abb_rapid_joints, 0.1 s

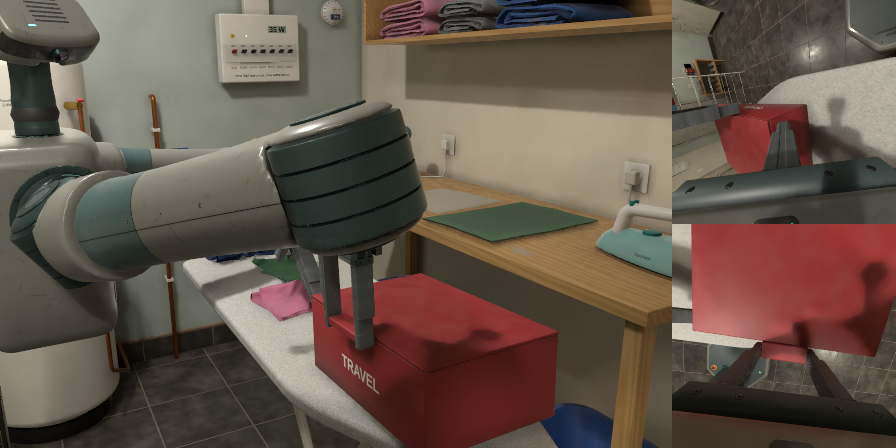R joints 126 66 -114 139 -76 87 70, 404 -323 1014, 4 -3 -100, 0 -100 3, 80. L joints 83 22 -85 124 -105 51 -74, 443 -150 982, 0 -71 -70, 0 70 -71, 0. Torso joints 665. Base. Camera 37 -1008 1369, 44 86 -25, 89 -46 -2
T_ROB_R: MoveAbsJ [126.2,65.6,-114.1,138.8,-76.5,86.5,69.5], vmax, fine, tool0;
T_ROB_R: g_MoveTo 79.8;
T_ROB_L: MoveAbsJ [83.5,21.9,-85.1,124.5,-105.0,51.4,-74.4], vmax, fine, tool0;
T_ROB_L: g_MoveTo 0.0;
Set_torso [665.0];
Set_base [0.0,0.0,0.0];

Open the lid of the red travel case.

T_ROB_R: MoveAbsJ [125.8,66.1,-113.8,138.5,-75.8,85.3,68.9], vmax, fine, tool0;
T_ROB_R: g_MoveTo 69.9;
T_ROB_L: MoveAbsJ [83.0,21.0,-85.5,123.8,-105.7,51.3,-74.2], vmax, fine, tool0;
Set_base [-0.1,0.0,0.0];
